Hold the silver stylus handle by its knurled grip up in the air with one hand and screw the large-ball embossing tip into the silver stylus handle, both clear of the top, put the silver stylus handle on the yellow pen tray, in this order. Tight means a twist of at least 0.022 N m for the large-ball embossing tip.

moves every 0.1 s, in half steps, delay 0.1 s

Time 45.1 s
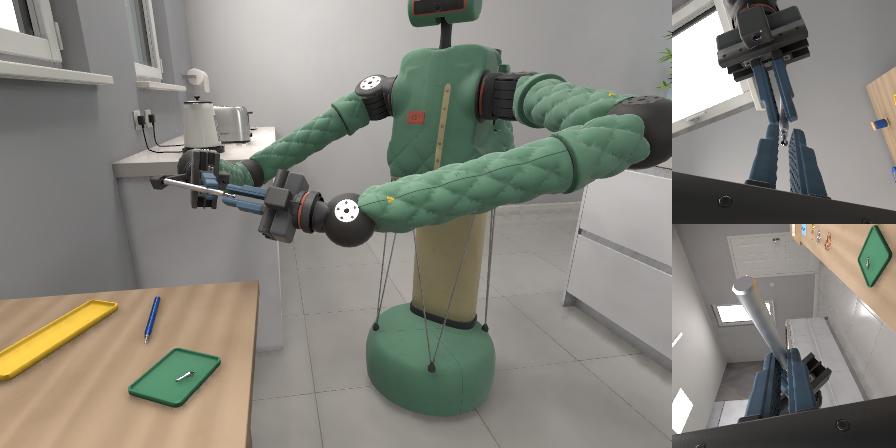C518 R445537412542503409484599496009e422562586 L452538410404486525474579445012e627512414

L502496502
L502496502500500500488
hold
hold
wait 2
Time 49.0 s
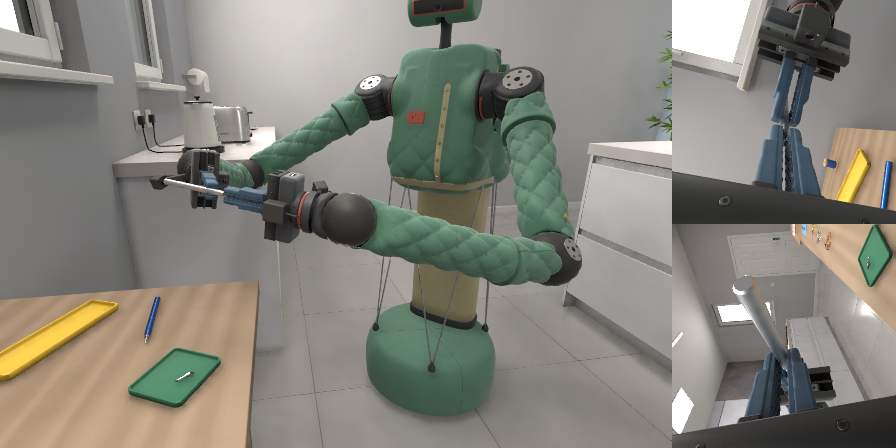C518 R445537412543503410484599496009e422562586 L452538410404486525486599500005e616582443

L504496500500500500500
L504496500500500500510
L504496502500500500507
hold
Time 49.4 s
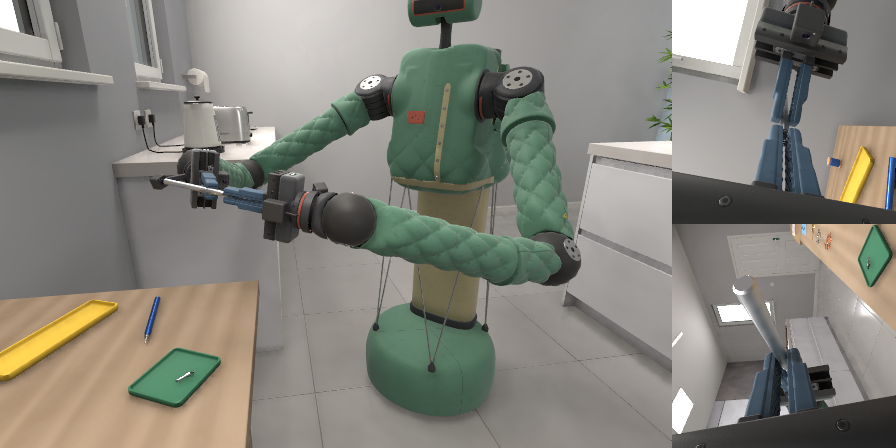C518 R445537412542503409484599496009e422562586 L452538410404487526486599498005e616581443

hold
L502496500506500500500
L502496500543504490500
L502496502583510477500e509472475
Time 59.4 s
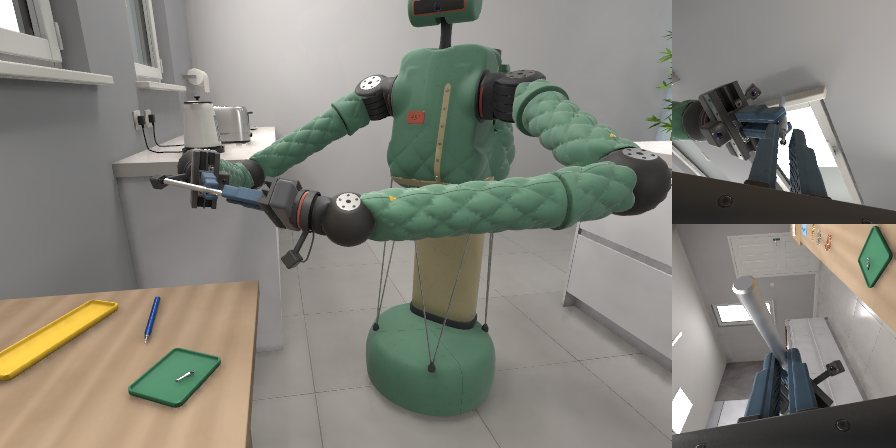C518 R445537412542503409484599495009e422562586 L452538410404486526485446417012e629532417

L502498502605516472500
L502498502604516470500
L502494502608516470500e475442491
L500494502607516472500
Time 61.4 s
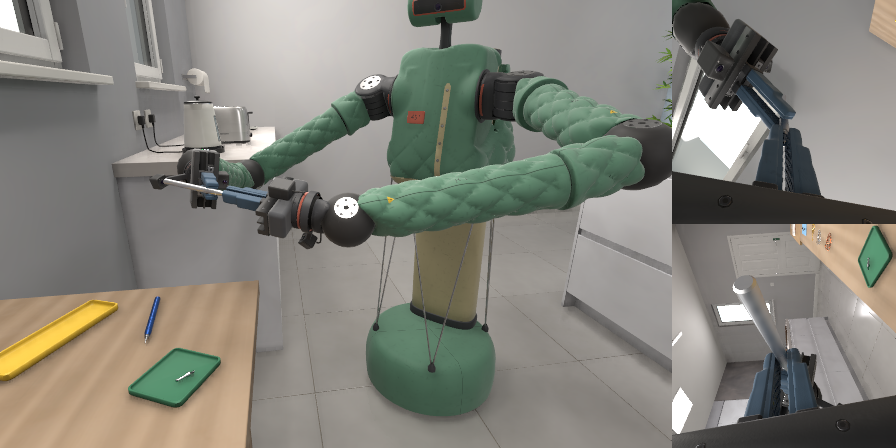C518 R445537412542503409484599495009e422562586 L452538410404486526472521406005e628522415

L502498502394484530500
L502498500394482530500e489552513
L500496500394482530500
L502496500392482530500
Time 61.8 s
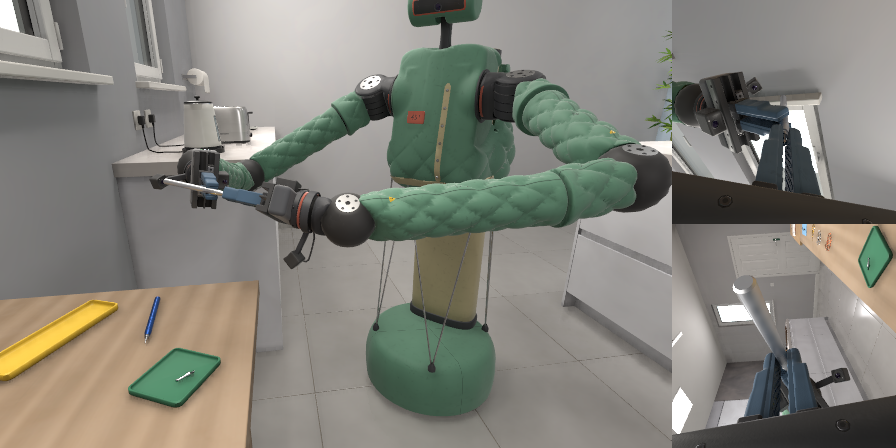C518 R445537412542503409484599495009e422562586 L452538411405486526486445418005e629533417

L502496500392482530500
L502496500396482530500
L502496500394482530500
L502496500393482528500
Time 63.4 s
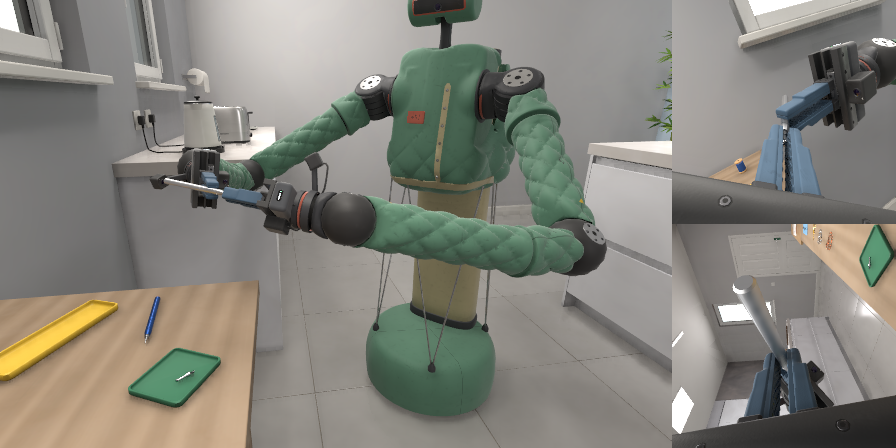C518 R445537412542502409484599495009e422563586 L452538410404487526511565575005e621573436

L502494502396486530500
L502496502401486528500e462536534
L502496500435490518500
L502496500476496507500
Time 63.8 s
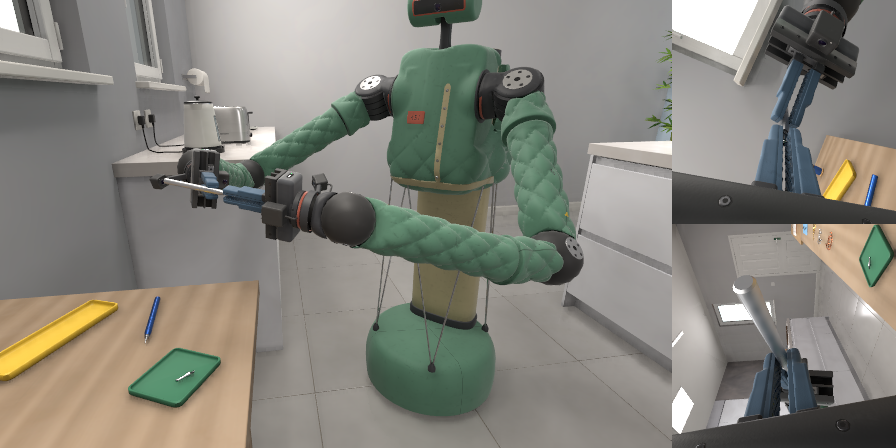C518 R445537413543502410484599495009e422563586 L452538411404487526489599510005e616581443

hold
L504496502
L504494502500500500510
L504496502500500500507
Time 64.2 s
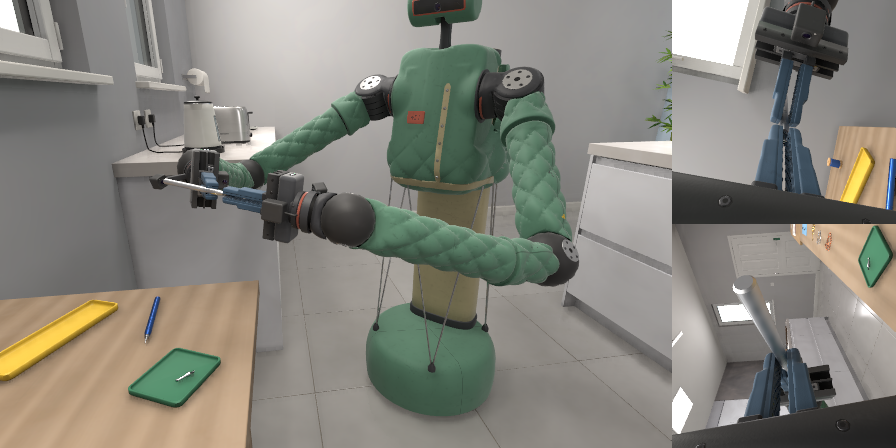C518 R445537412542503410484599495009e422562586 L452538410404486526486599499005e616582444

hold
hold
L502496500508500500500
L502496500543506490500
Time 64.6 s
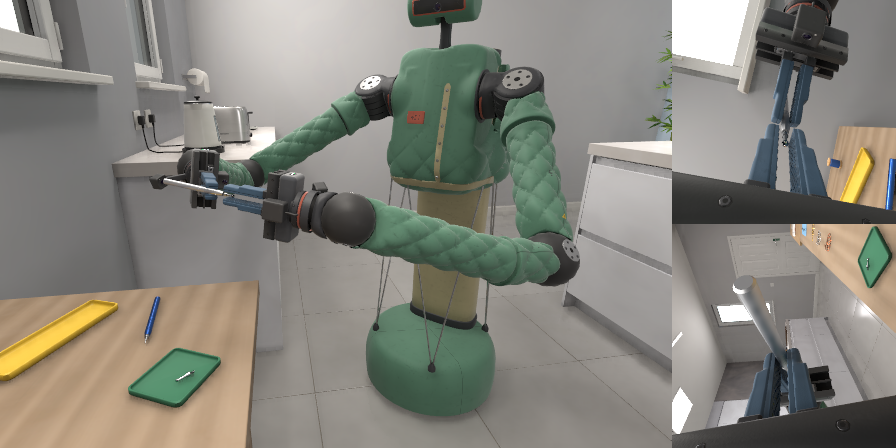C518 R445537412542503409484599495009e422562586 L452538411404486526486599499012e616582444

L502496502583512477500
L504496500603516472500
L504496500607516472500
L502496500607514472500e512458469
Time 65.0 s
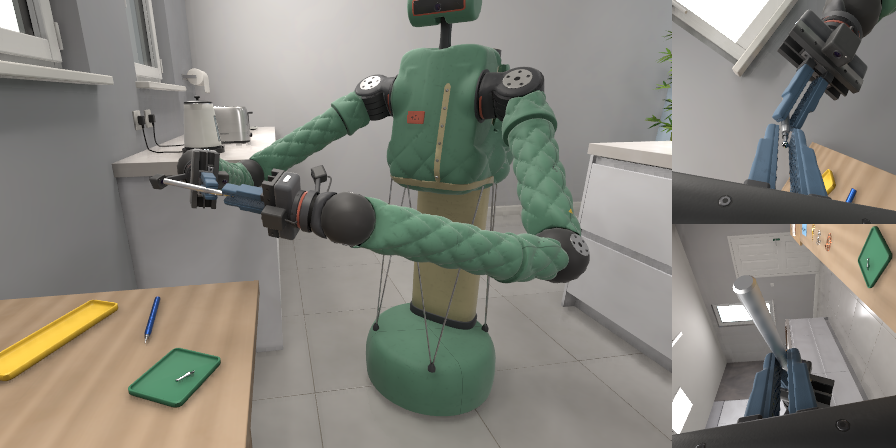C518 R445537412542503409484599495009e422562586 L452538411404486526500588547012e619577440

L502494502608514470500
L504498502605516472500
L504498502607516472500
L502496500608516470500
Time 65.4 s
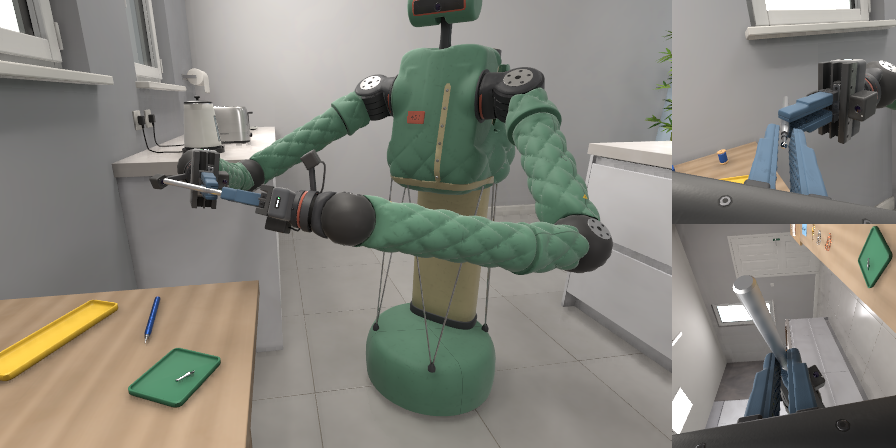C518 R445537412542503409484599495009e422562586 L452538411404486525521529594012e623568433

L502494502607516472500
L502496502607516472500e501452476
L502498502606516470500
L502494500604516470500
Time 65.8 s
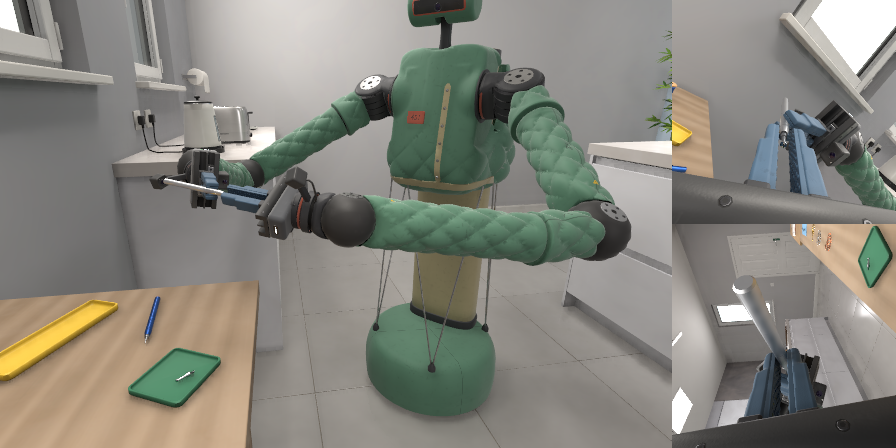C518 R445537412542503409484599495009e422562586 L452538411404486526529450581012e627558427

L502498502605514472500
L502496502607514472500
L504496502608516470500
L502494502606516470500
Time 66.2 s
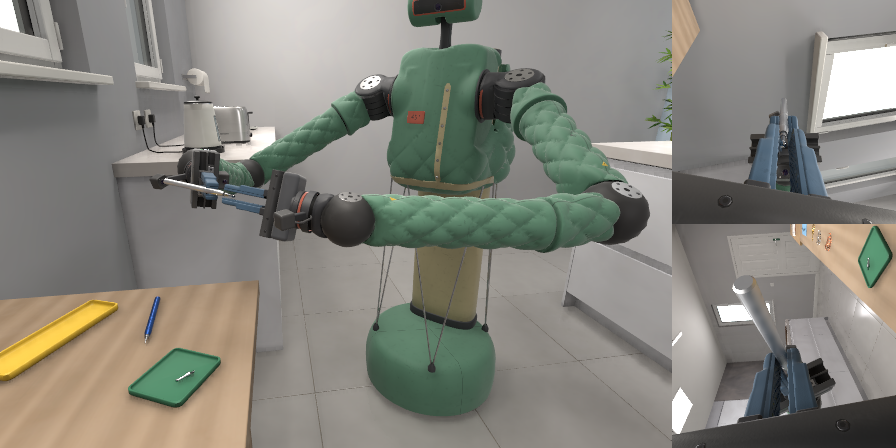C518 R445537412542503409484599495009e422562586 L452538411404486526519404519012e628548423

L502496502607516472500
L502498502607516472500
L502498502604516470500
L502496502606516470500e483446485
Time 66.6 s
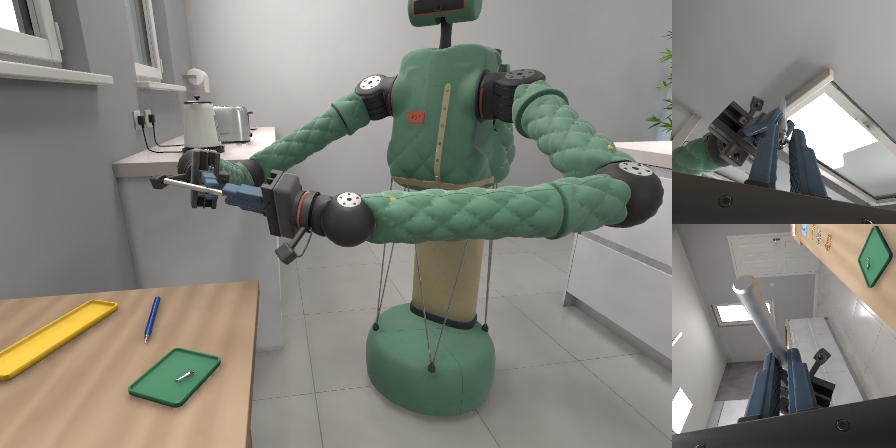C518 R445537412542503409484599495009e422562586 L452538411404486526497417444012e629539419

L502496502608516470500
L502496502609516472500
L500496502607516472500
L500498502606516470500
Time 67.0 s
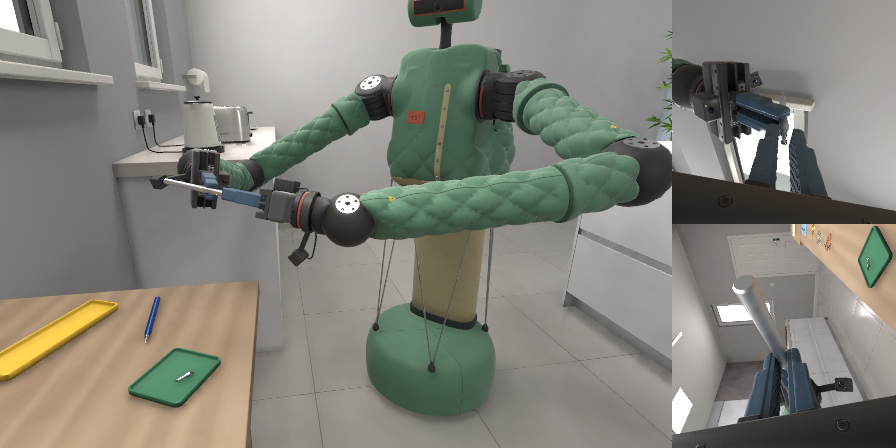C518 R445537412542503409484599495009e422562586 L452538411404486526477483404012e629528416

L502496502606516470500e477442491
L502496502605516472500
L502496502599514474500
L500496502565510482500
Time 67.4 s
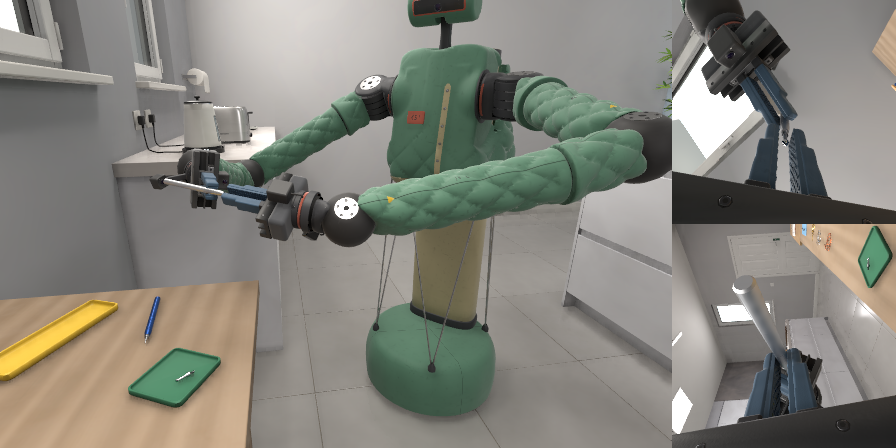C518 R445537412542503409484599495009e422562586 L452538410404486526471559424012e627517414

hold
hold
hold
hold
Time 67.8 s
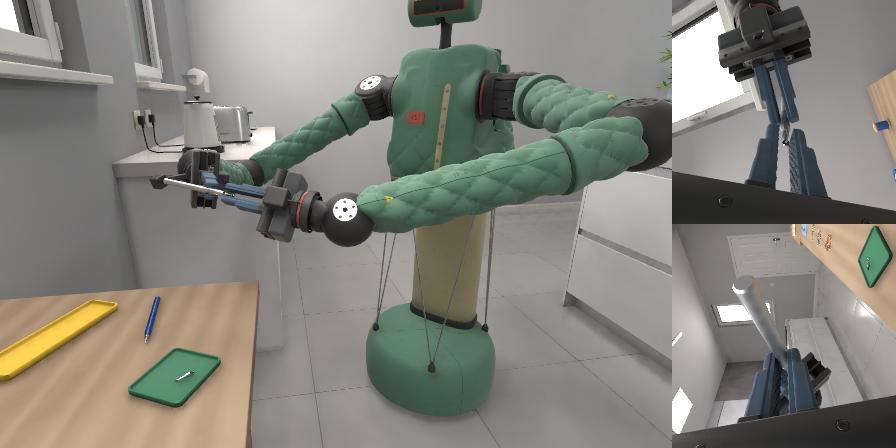C518 R445537412542503409484599495009e422562586 L452538410404486526473580446012e626513414

L502496502500500500488
hold
hold
L502498502
hold
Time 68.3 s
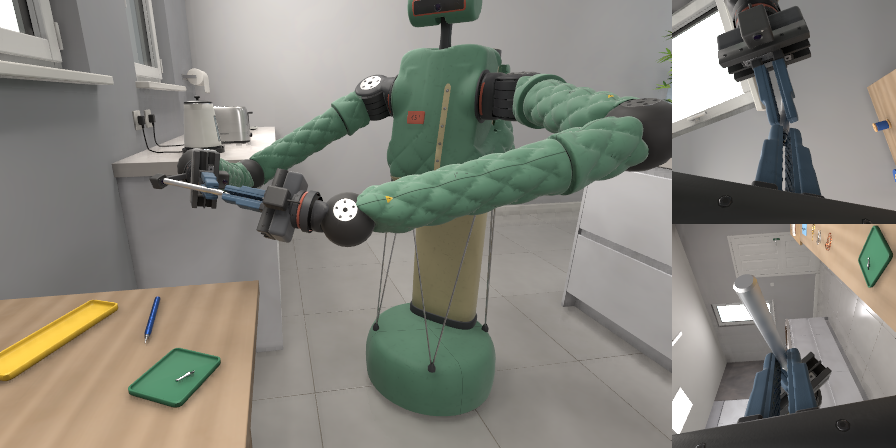C518 R445537412542503409484599495009e422562586 L452538410404486526474580446005e626513414

hold
L502496502492498502500
L502496502457494512500
L502498502417488523500e494538506
L502498502397484528500
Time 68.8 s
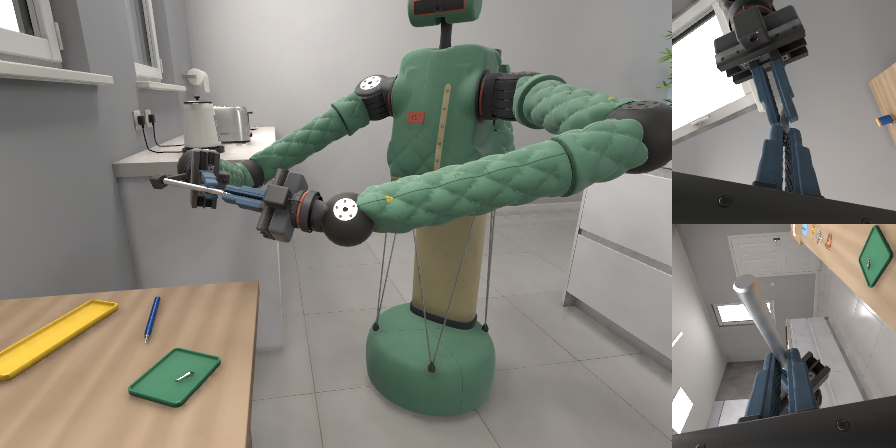C518 R445537412542502409484599495009e422562586 L452538410404486526472571436005e627515414

L502496502394484530500
L502496502392484530500
L502496502392482530500
L502496502394482530500
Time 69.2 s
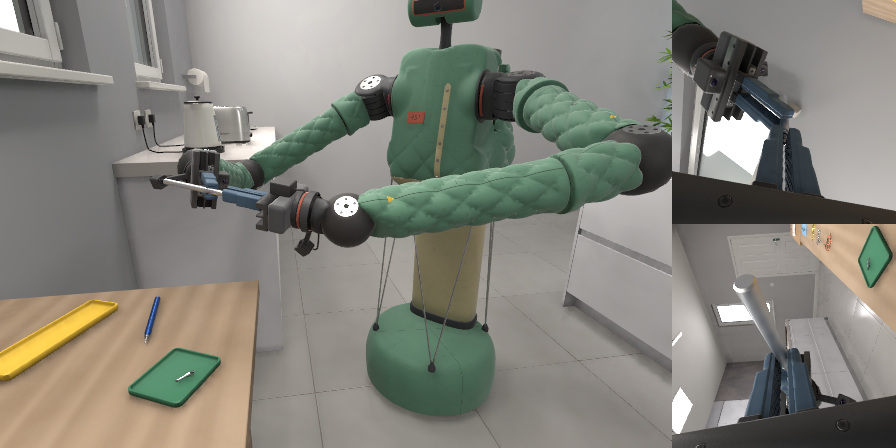C518 R445537412542503409484599495009e422562586 L452538411405486527473501404005e628525416

L502498502394484530500
L502496500392484530500e489550515
L502496500392482530500
L502496500394482530500
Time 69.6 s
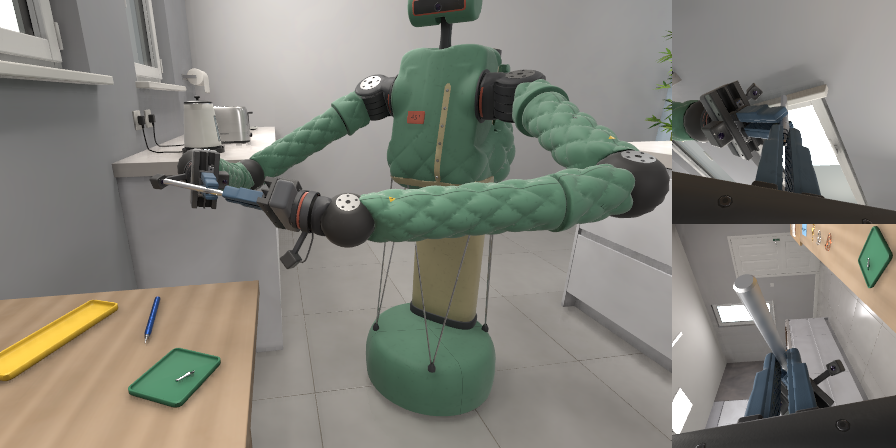C518 R445537412542503409484599495009e422562586 L452538411405486527491429430005e629536418

L502496500394482530500
L502496500394484530500
L502496500394484530500
L502496500394484530500e479554523
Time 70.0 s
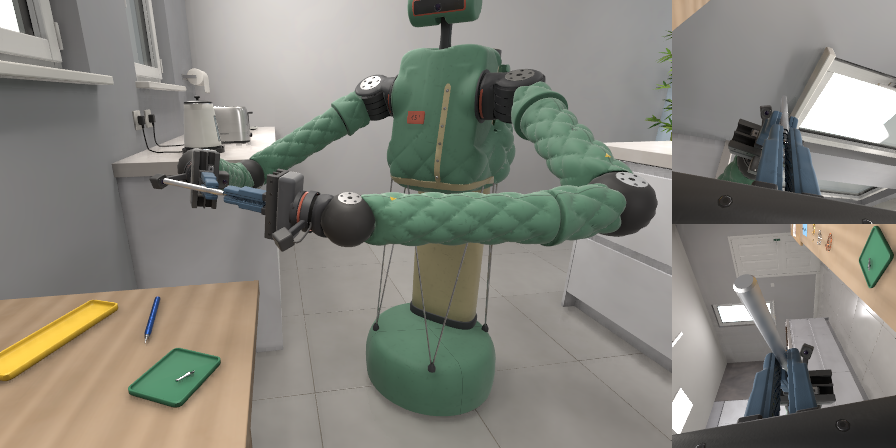C518 R445537412542502409484599495009e422562586 L452538411405486527514401501005e629546422

L502494500394482532500
L502494500396484532500e477554525
L502494500396484530500
L502494500394484530500
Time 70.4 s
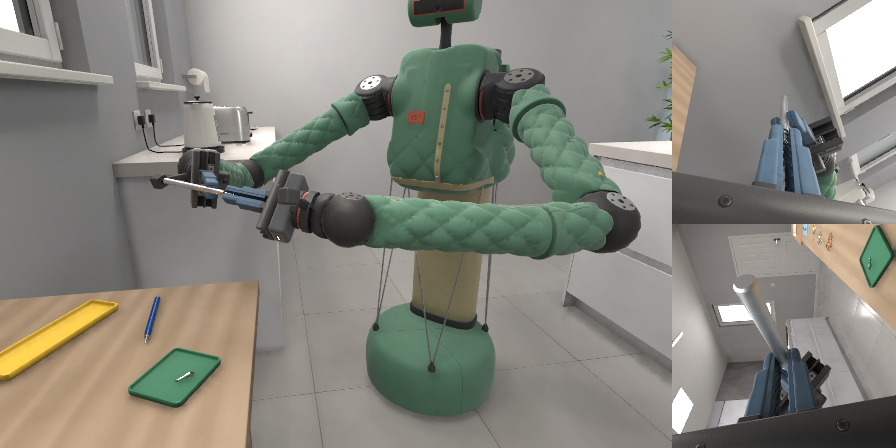C518 R445536412542502409484599495009e422562586 L452538411405486527529435571005e627556426

L502494500394484532500
L502494500394484532500
L502494502394484532500
L502494502394484530500
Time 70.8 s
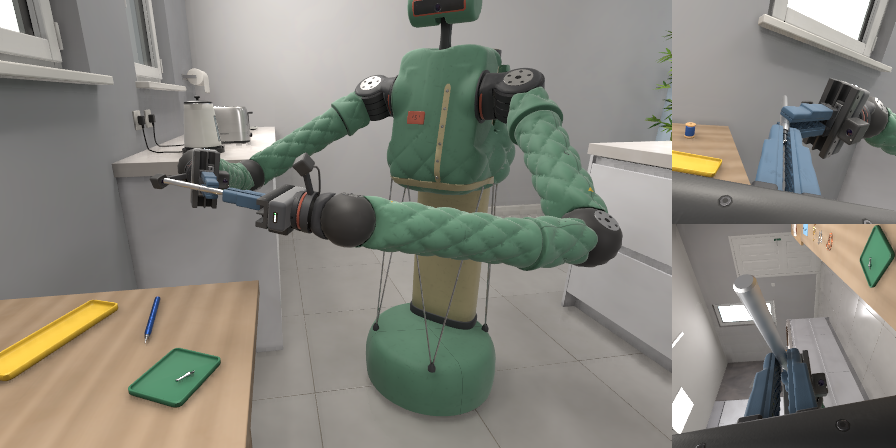C518 R445536412542502409484599495009e422563586 L452538411405487527525510596005e624566431

L502494502394484530500e466548536
L502494502394484530500
L502496502396486530500
L502496502394486530500
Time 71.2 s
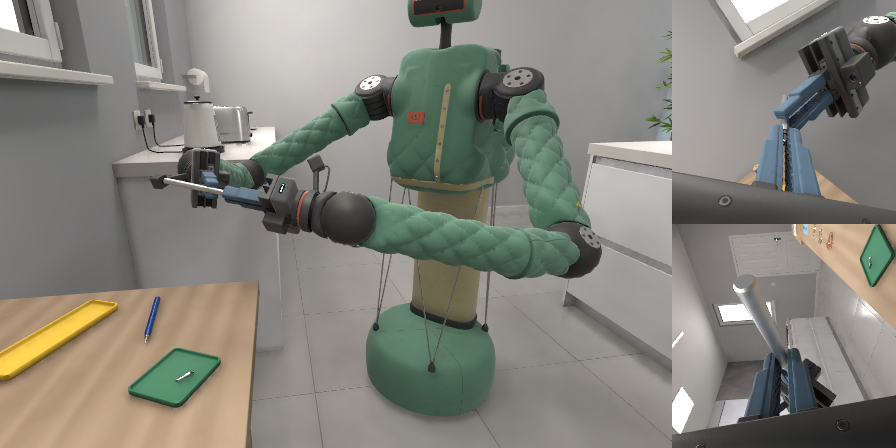C518 R445536412542502409484599495009e422563586 L452538410404487526506578562005e620575437

L502496502400486530500e462538536
L502496502437490520500
hold
L504496502496500500500
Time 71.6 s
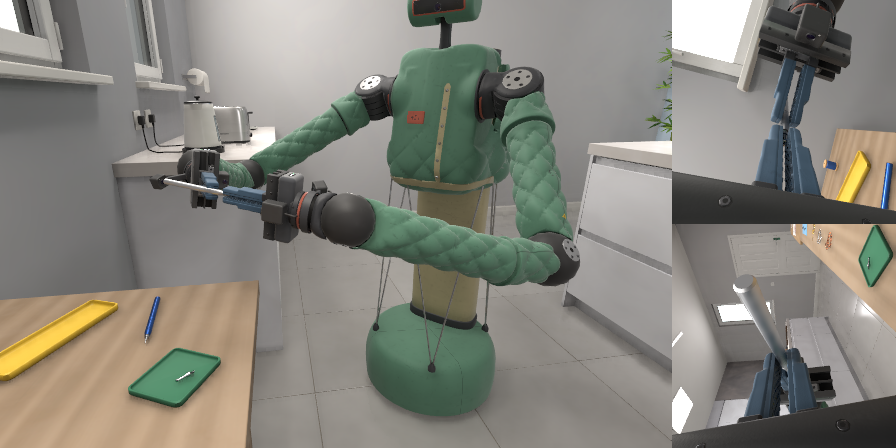C518 R445537413542502410484599495009e422562586 L451538410404486526486599501005e616582444

hold
L504496502500500500510
L504496502500500500507
hold
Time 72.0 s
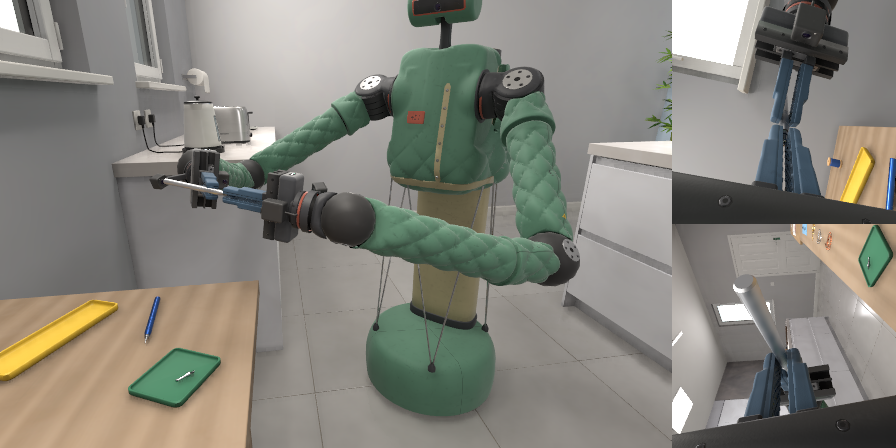C518 R445537413542503410484599495009e422562586 L452538410404486525486599499011e616582443

hold
L502496502508502500500
L502496502543508490500
L502496500583512479500
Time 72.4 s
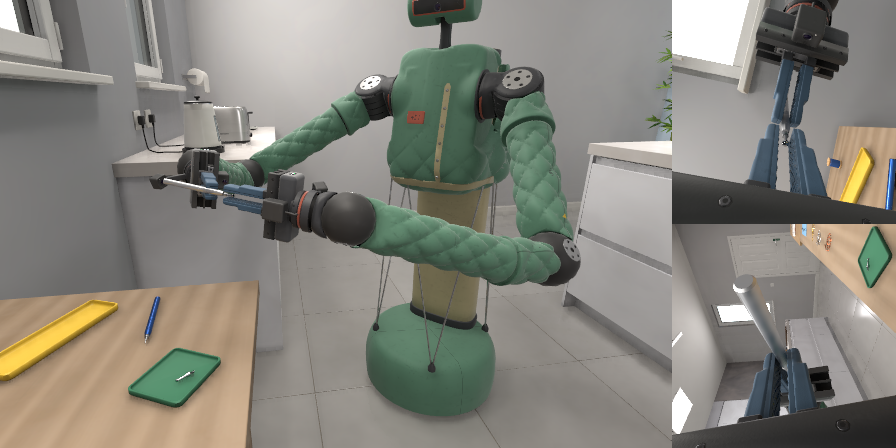C518 R445537412542503409484599495009e422562586 L452538411404486526486599500012e616582443

L504496500603514472500
L504496502607516472500
L504496500609516472500
L502496500609516472500e508458469
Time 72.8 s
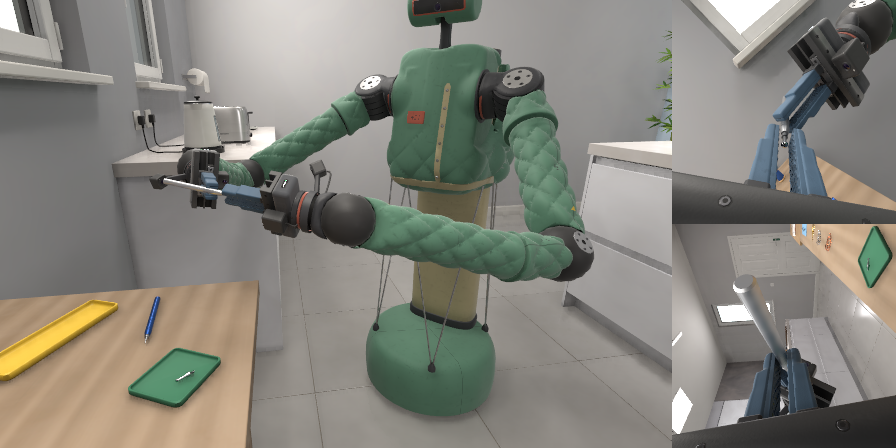C518 R445537412542503409484599495009e422562586 L452538411404486526505578563012e620576438

L502496500609516472500
L502494500605516472500
L504496502607516472500
L504496502606516470500
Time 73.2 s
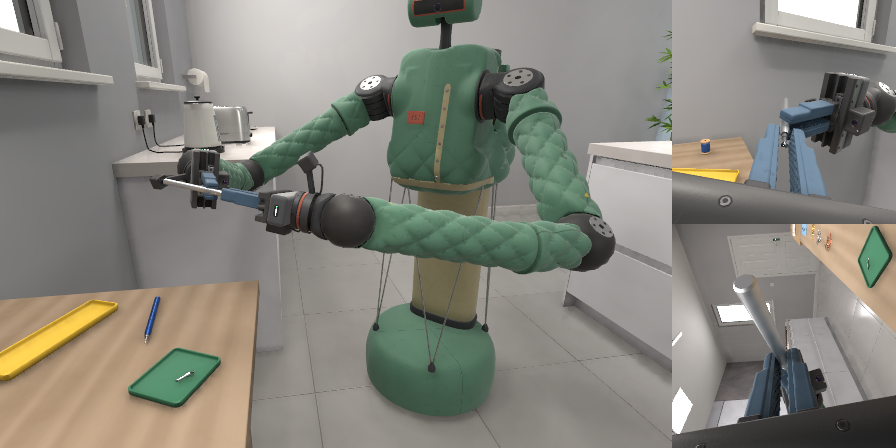C518 R445537412542503409484599495009e422562586 L452538410404485525524509597012e624566432

L502498502605516472500
L502494500607516472500
L502498502608516470500
L502494500608516470500e499446476
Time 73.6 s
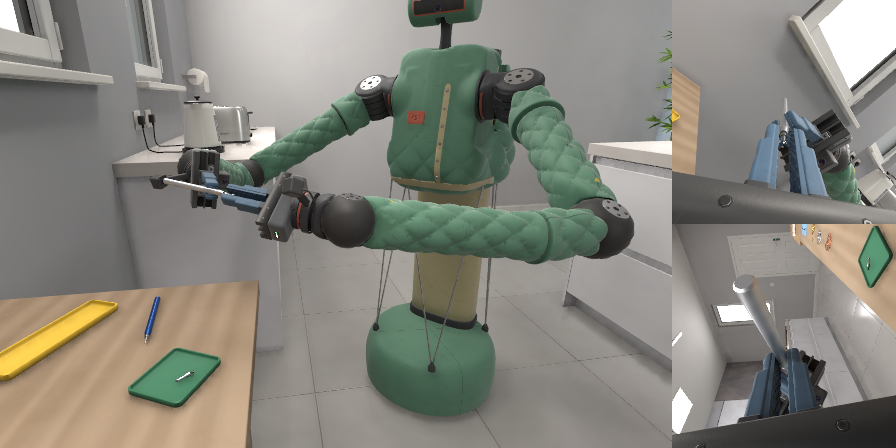C518 R445537412542503409484599495009e422562586 L452538411404485525529435570012e627557427

L502496504607516472500
L502496502609516472500
L502498502607516472500
L502498502606516470500
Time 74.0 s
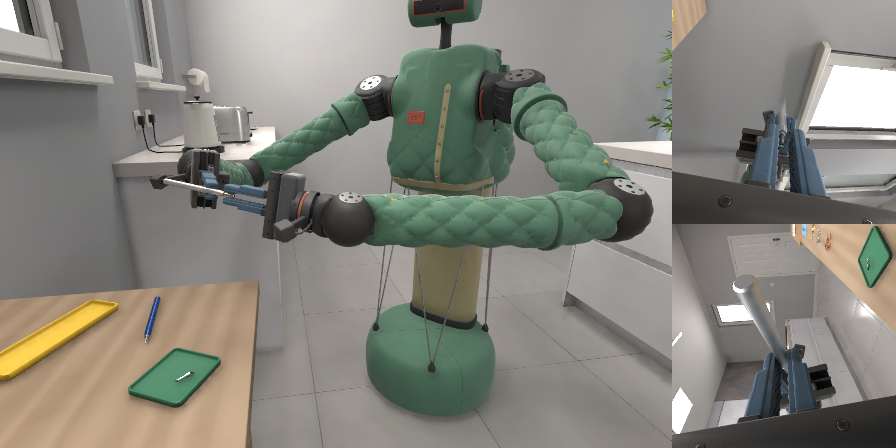C518 R445537412542503409484599495009e422562586 L452538411404486525515401499012e629547422

L502496502606516470500
L502494502607516472500e485440483
L502496502607516472500
L502496500607516472500
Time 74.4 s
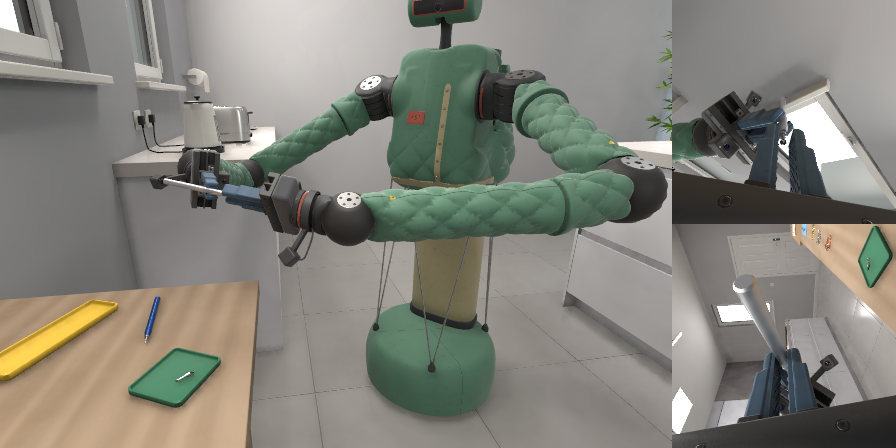C518 R445537412542503409484599495009e422562586 L452538411404486525492430429012e629536418

L502498502606516470500
L500498502606516470500
L500496502607516472500
L500498504607516472500
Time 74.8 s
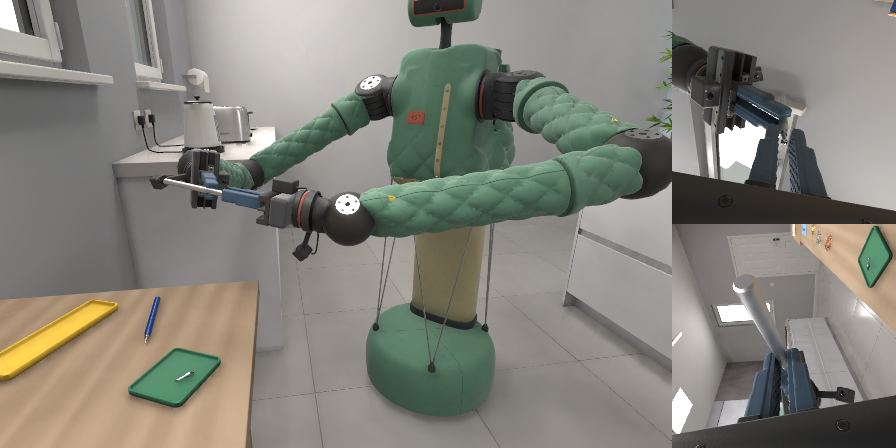C518 R445537412542503409484599495009e422562586 L452538410404487525474503403012e629524415

L502496504607516472500
L502494502601516472500
L502496502561510483500
L502496502524504495500
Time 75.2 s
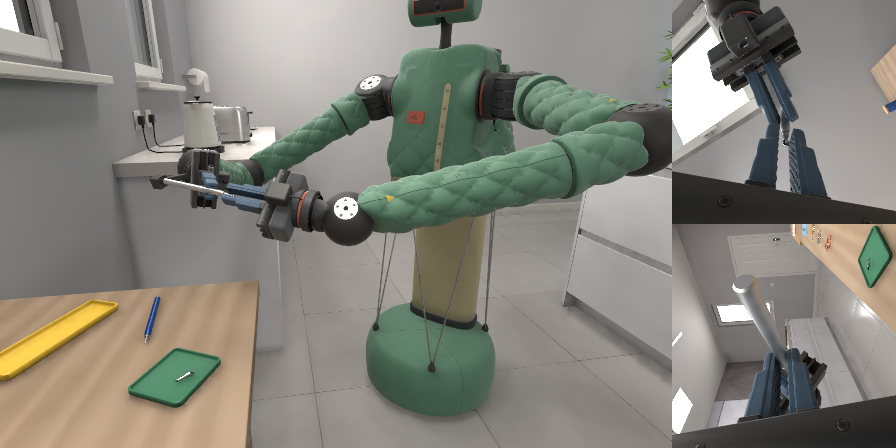C518 R445537412542503409484599495009e422562586 L452538411404487526473573437012e627514414

L502500502504500500500
hold
L502496502498500500488
hold
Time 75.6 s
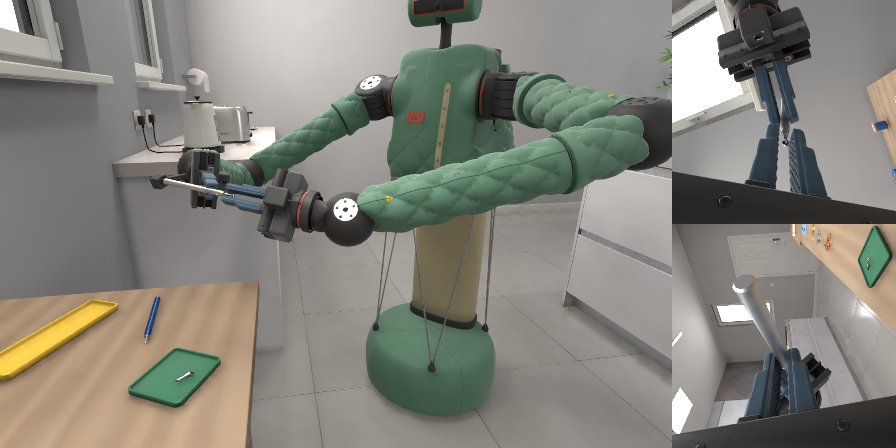C518 R445537412542503409484599495009e422562586 L452538410404486526474580446012e626512414

L502496502500500500500
hold
L502496502492498502500
L502496502457494512500
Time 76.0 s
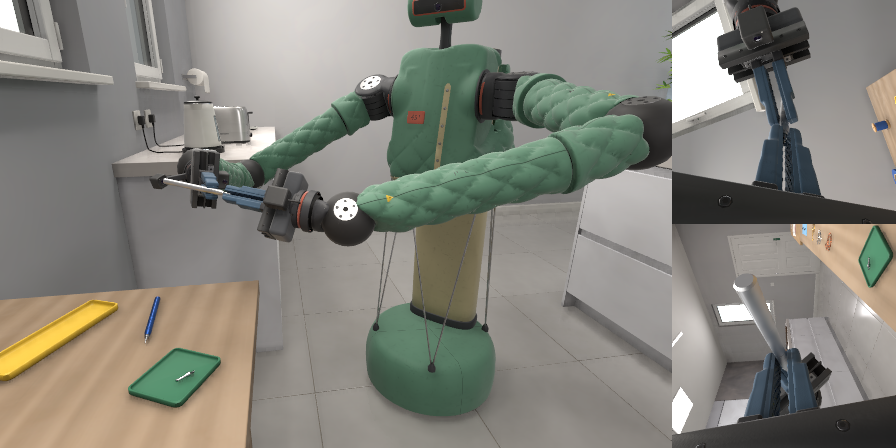C518 R445537412542502409484599495009e422562586 L452538411404487526474580446005e626512414

L502496502417488523500e488540505
L502498502398484530500
L502496502394484530500
L502496502394484530500
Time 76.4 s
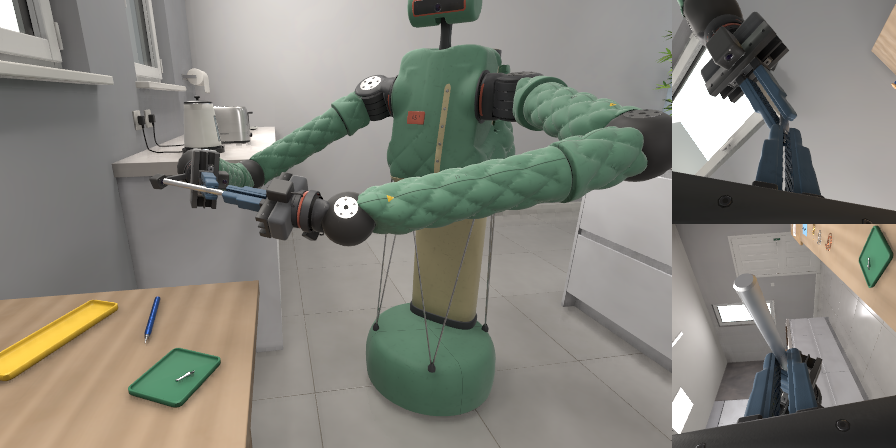C518 R445537412542502409484599495009e422563586 L452538411404486526471540413005e628519415

L502494502394484530500
L502496502394484530500
L500496502396484530500
L500496502394484530500e485552515
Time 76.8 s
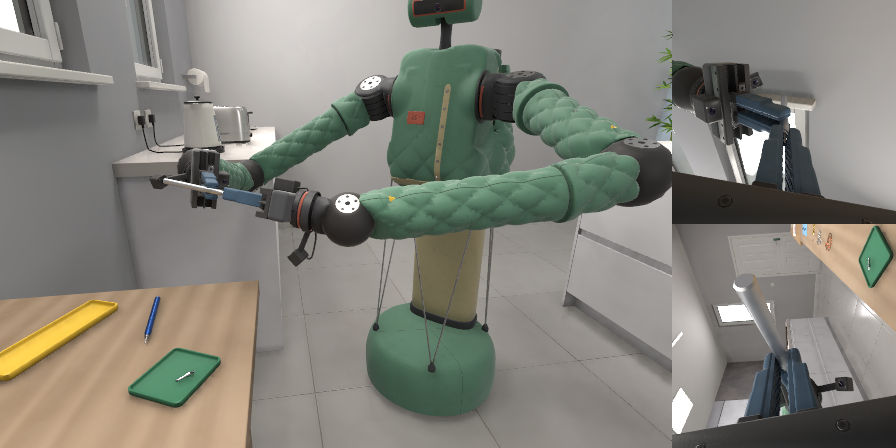C518 R445537412542502409484599495009e422562586 L452538411404486526481462410005e629530417

L502496502396484530500
L502494500394484530500
L502496500392484532500
L502496500396484530500
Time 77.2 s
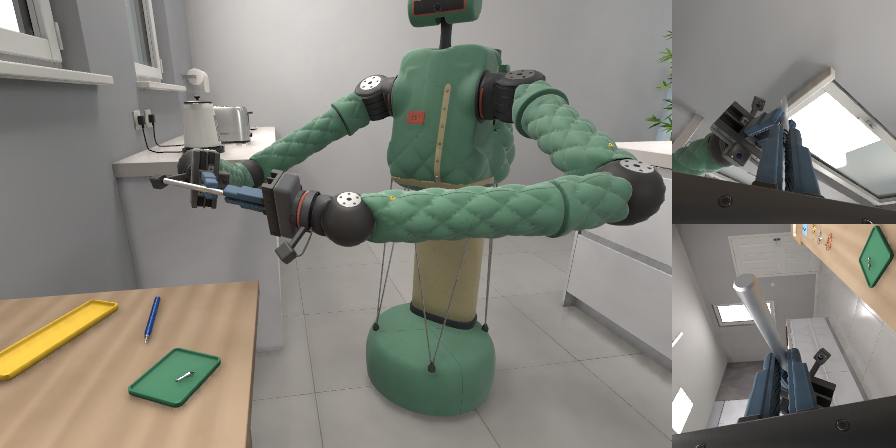C518 R445537412542502409484599495009e422562586 L452538411405486526503407463005e629540420

L502496500394484530500
L500494502394484532500
L500494502396484532500e477554525
L502496502394484532500
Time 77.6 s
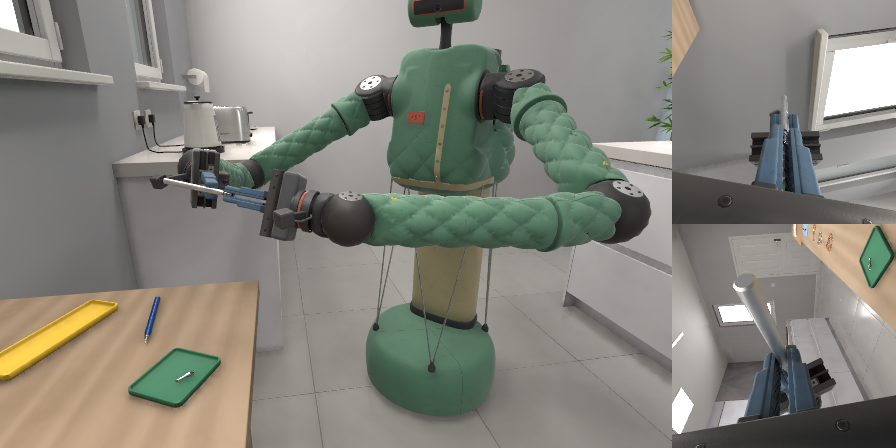C518 R445536412542502409484599495009e422562586 L452538411405487527523411538005e628550423

L502494500394484530500
L502496502394484530500
L502494502394484530500
L502494502394486530500
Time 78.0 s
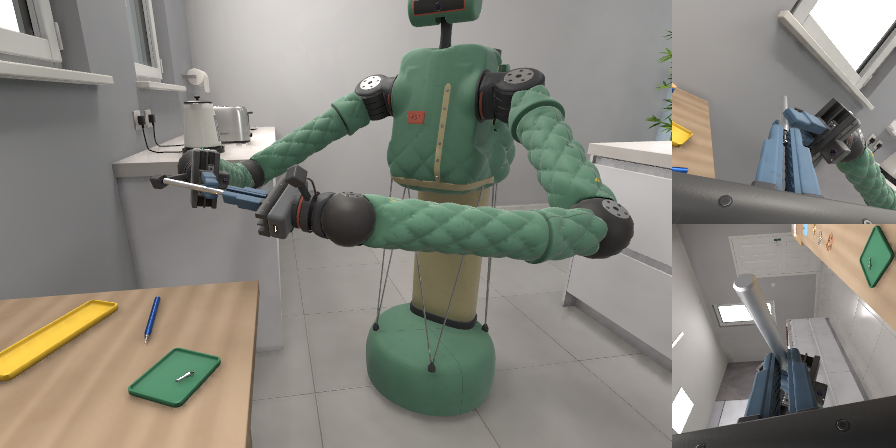C518 R445536412542502409484599495009e422562586 L452538411404487527529471591005e626560428

L502496502394486530500
L502496502396486530500e466552534
L500494502396486532500
L502494502392484532500
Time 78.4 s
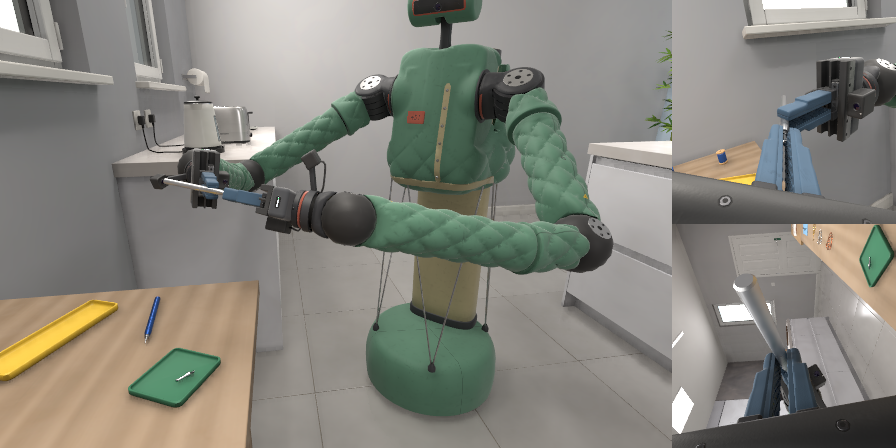C518 R445537412542502409484599495009e422563586 L452538411404487526518548586005e623570434

L502496502392484530500e462546538
L502494502394486530500
L502494502401488528500
L502496502435490520500
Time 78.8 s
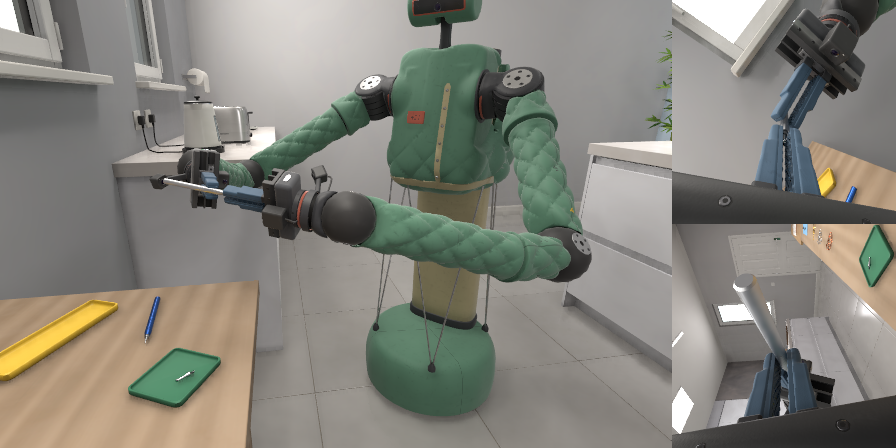C518 R445536412542502409484599495009e422563586 L452538411404487526495596527005e618579441

hold
hold
hold
L504496502500500500510
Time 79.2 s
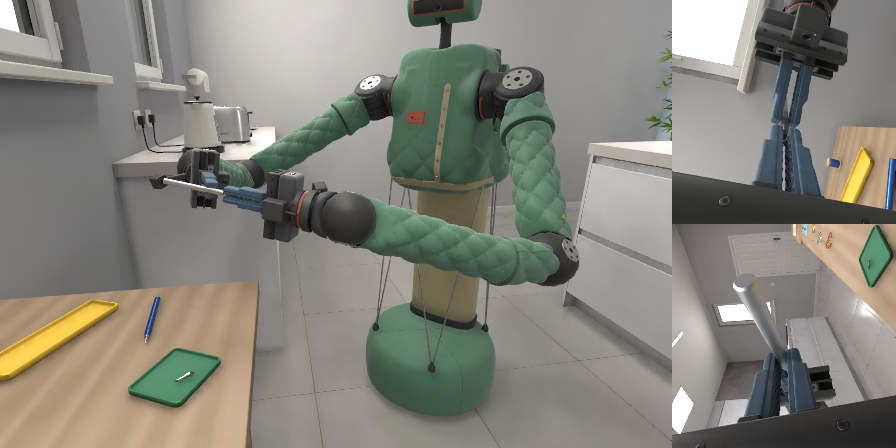C518 R445537412542502409484599495009e422562586 L452538411404487526486599499005e616582444

L502496502500500500507
hold
hold
L504496500524504495500e494492494
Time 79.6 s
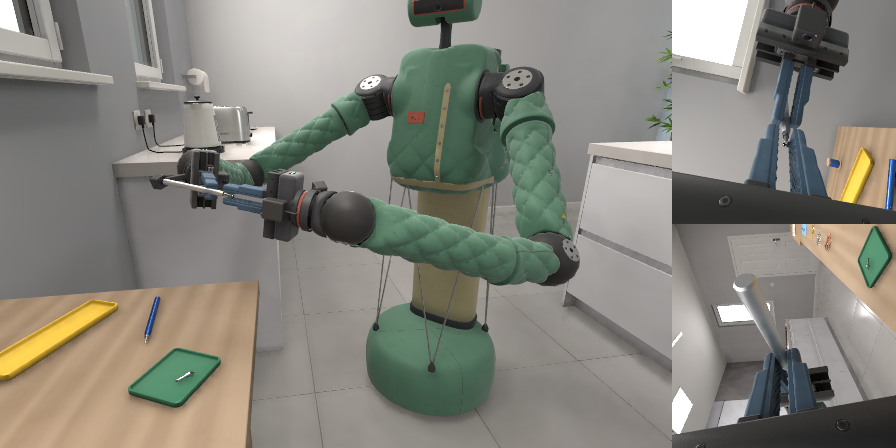C518 R445537412542503409484599495009e422562586 L452538411404487526486599499012e616582444

L504496500565510484500
L504496500595514475500
L502496500605514472500
L502496500607514472500e510460469
